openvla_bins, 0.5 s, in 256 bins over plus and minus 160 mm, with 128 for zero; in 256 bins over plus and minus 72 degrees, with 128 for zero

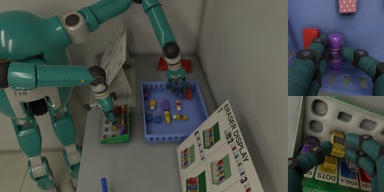R -127 103 1106, 18 74 64, -40 -54 74, 15, tips 0 -13 145, 12 21 146, -12 17 146. L 176 -20 1314, 24 76 61, -96 11 25, 16, tips 0 15 142, 12 -18 157, -12 -17 157. Base. Camera 862, 2 -76 -65

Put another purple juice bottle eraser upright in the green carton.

129 128 128 129 127 128 42 128 121 129 128 130 128 128 136 130 126 95 100 128 128 128 2 128 128 128 128 128 128 128 128 128 128 128 128
